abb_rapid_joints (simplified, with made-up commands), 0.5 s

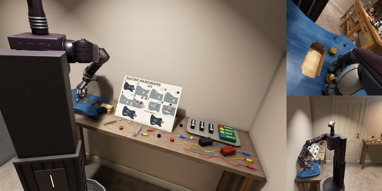R joints 77 17 -127 54 -33 63 58, 466 -72 65, 0 0 -100, -70 72 0, 26, tips 13 21 105, 20 59 105, 5 59 105, -8 34 56, -18 33 50. Torso joints 840. Base. Camera -737 -282 657, 88 -20 -44, -19 -98 7
MoveAbsJ [77.0,16.9,-127.1,54.2,-32.8,63.3,57.9], v10, fine, tool0;
g_MoveTo 25.5;
Set_thumb [12.6,20.6,104.6];
Set_index [20.1,58.6,105.3];
Set_middle [5.2,58.8,104.9];
Set_ring [-8.2,33.8,55.5];
Set_little [-18.3,33.0,49.5];
Set_torso [839.9];
Set_base [0.0,0.0,0.0];

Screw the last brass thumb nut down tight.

MoveAbsJ [77.0,16.8,-127.2,54.2,-32.7,63.2,58.0], v10, fine, tool0;
g_MoveTo 13.7;
Set_thumb [12.6,23.0,104.4];
Set_index [20.2,47.1,105.5];
Set_middle [5.2,50.3,105.0];
Set_ring [-8.2,33.8,55.6];
Set_little [-18.3,33.1,49.3];
